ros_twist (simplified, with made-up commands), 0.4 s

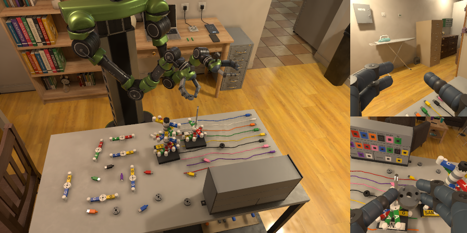R 587 133 1065, 80 -32 -50, -24 -95 22, 27, tips 0 -23 145, 12 19 146, -12 23 147. L 571 438 1099, 81 58 -2, 58 -81 -14, 43, tips 0 31 145, 12 -30 146, -12 -30 146. Base. Camera 1310 -426 1837, -59 38 -72, 52 85 2

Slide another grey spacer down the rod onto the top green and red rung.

right_twist: {linear: {x: 0.112, y: 0.009, z: -0.006}, angular: {x: 0.00, y: 0.00, z: 0.02}}
right_gripper: {position: 0.012}
right_thumb: {thumb_x: 0.000, thumb_y: 0.000, thumb_z: 0.000}
right_index: {index_x: 0.000, index_y: 0.000, index_z: 0.000}
right_middle: {middle_x: 0.000, middle_y: 0.000, middle_z: 0.000}
left_twist: {linear: {x: 0.000, y: 0.000, z: 0.000}, angular: {x: 0.00, y: 0.00, z: 0.00}}
left_gripper: {position: 0.044}
left_thumb: {thumb_x: 0.000, thumb_y: 0.000, thumb_z: 0.000}
left_index: {index_x: 0.000, index_y: 0.000, index_z: 0.000}
left_middle: {middle_x: 0.000, middle_y: 0.000, middle_z: 0.000}
cmd_vel: {linear: {x: 0.000, y: 0.000}, angular: {z: 0.000}}
